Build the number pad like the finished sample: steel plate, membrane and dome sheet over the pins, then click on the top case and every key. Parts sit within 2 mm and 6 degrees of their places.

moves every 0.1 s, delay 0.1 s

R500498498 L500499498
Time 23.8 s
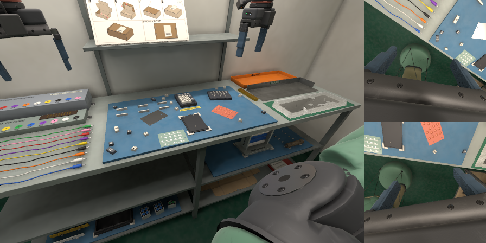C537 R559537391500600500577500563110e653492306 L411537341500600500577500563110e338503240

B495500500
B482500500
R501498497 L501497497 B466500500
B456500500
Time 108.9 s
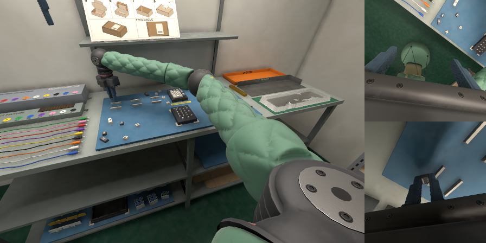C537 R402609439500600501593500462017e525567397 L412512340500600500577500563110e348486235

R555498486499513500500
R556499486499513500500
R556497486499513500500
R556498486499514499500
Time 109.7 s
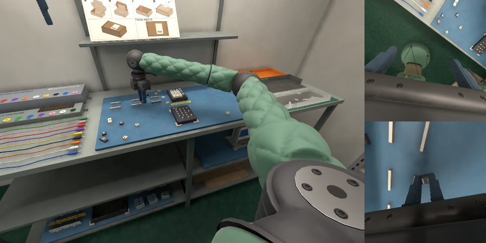C537 R450607428500600501571501429017e571569396 L412512340500600500577500563110e347487235

R556490485499513499500
R556498486499514499500
R556501486499514500500
R557501487500514500500
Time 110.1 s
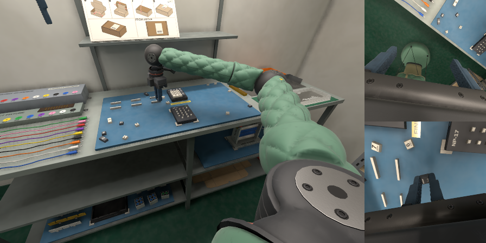C537 R472602423500600500556500417017e592566390 L412512340500600500577500563110e346487235

R555501487500513500500
R550501487500512499500
R544501488500510500500
R534502491500508500500e526495483
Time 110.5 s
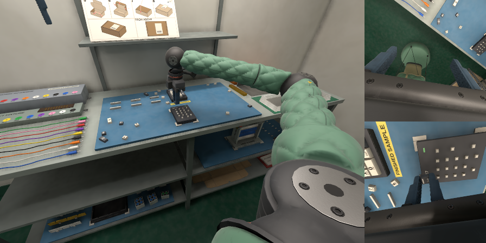C537 R492603418500600500542501409017e614565379 L412512340500600500577500563110e346487235

R524502493499506500500e518495488
R512500496
hold
hold
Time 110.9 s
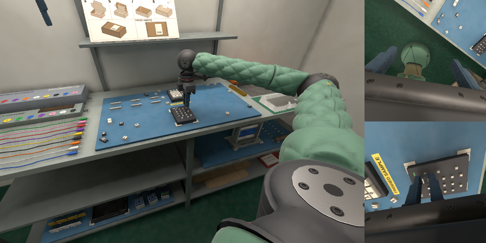C537 R505604415500600500532500405017e623563373 L411512340500600500577500563110e346487235

hold
R500501499
R500504499
R499507499
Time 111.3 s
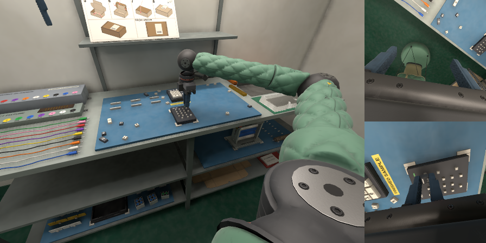C537 R505605415500600500532500405017e623563373 L411512340500600500577500563110e346487235

R499506499
R499503498
R500500498501500500510
R500499498501500500504
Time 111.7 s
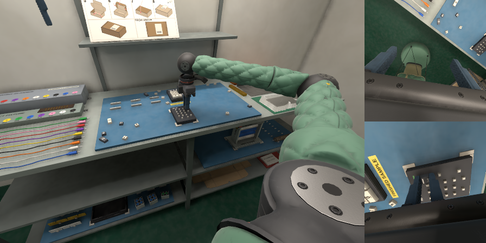C537 R505608415500600500532500405017e623564373 L411512340500600500577500563110e346487235

hold
R500498499
hold
hold
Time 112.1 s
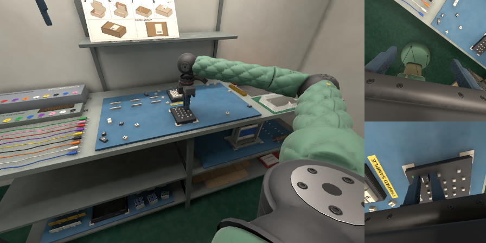C537 R505608415500600500532500405021e624564373 L411512340500600500577500563110e346487235

R500497499
R500492499
R500488499500500500479
R499489498
hold
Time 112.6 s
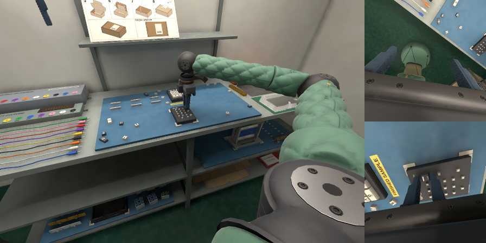C537 R505606415500600500532500405012e623563373 L411512340500600500577500563110e346487235

R500498499
R501500499
R500504499
R500510499
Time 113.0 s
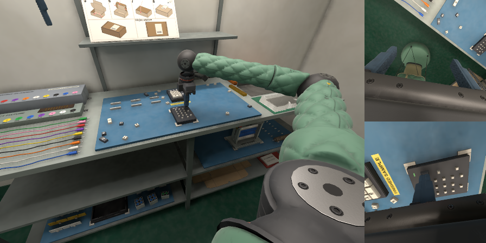C537 R505605415500600500532500405000e623563373 L411512340500600500577500563110e346487235

R500513499
R500514499
R500514499
hold
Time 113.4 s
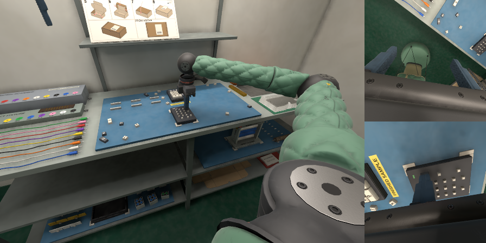C537 R505608416499600501532501405000e623564374 L411512340500600501577500563110e346487236

hold
R500500499
R499487500499500499534
R492485505500496500500
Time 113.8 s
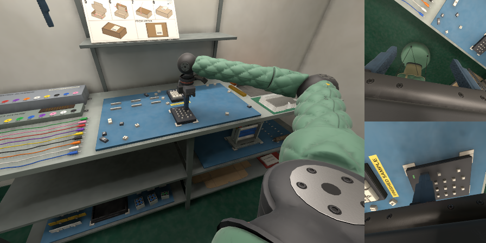C537 R505607416500600500532500405000e623564374 L411513341500600500577500563110e346487237

R484488510501492500500
R476494518501488500500
R470498524500484500500e465503522
R467502528500483500500
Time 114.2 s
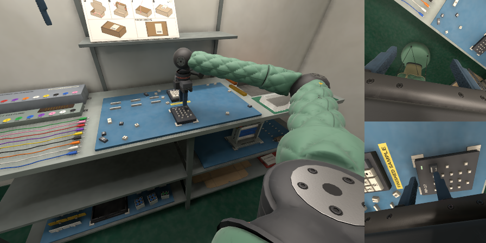C537 R501604419500600500538500408034e617564377 L411512340500600500577500563110e346487235

R468504527500483500500
R470507525501484500500
R473509522501486500500
R480510516501490500500
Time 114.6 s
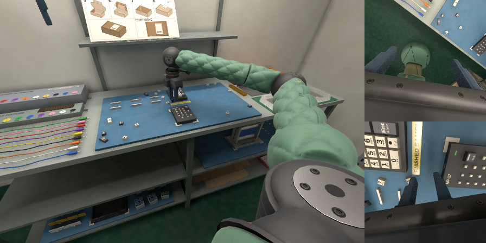C537 R488605430500600499559499419034e603566385 L411512340500600500577500563110e346487235

R486510510501493500500
R493506504501496500500
hold
hold
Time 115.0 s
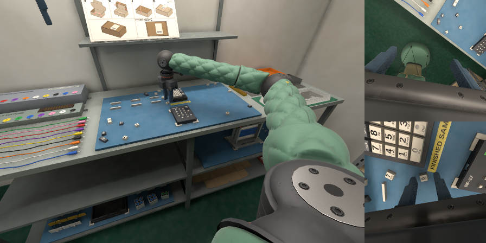C537 R480610437500600500570500428034e596568388 L412512340500600500577500563110e346487235

R501498499
hold
hold
R498500498
R496503498500501500500
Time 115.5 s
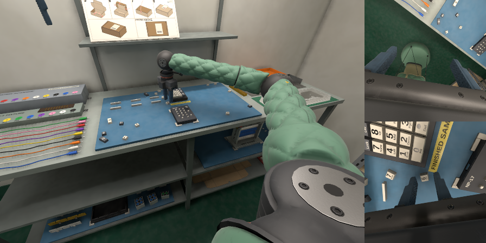C537 R480610437500600500570500429034e596568388 L412512340500600500577500563110e346487235

R496506498
R498508499
R500506499
R500503499
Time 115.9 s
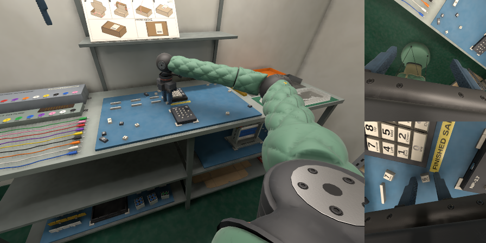C537 R479614437500600500569500428034e595569388 L412512340500600500577500563110e346487235

hold
hold
R500498498500500500478
hold
R500498499
